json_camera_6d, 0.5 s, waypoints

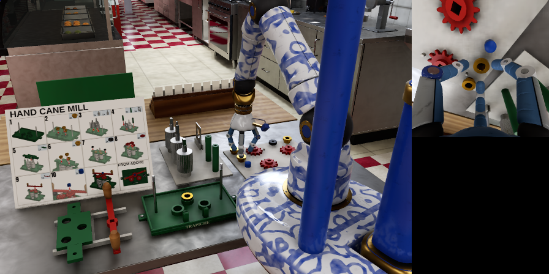R 129 47 1336, 2 90 44, -94 17 -30, 46, tips 0 -31 146, 27 15 146, -27 16 146. Base. Camera 689, -1 -90 -44
{"arm": {"position": [0.129, 0.047, 1.336], "rotation": [0.344, 0.411, -0.844, -0.939, 0.167, -0.301], "gripper": 0.046, "thumb": [0.000, -0.031, 0.146], "index": [0.027, 0.015, 0.146], "middle": [-0.027, 0.016, 0.146]}, "base": [0.000, 0.000, 0.000]}

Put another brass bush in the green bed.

{"arm": {"position": [0.128, 0.055, 1.339], "rotation": [0.344, 0.415, -0.842, -0.939, 0.168, -0.300], "gripper": 0.045, "thumb": [0.000, -0.030, 0.147], "index": [0.026, 0.015, 0.147], "middle": [-0.026, 0.015, 0.146]}, "base": [0.000, 0.000, 0.000]}
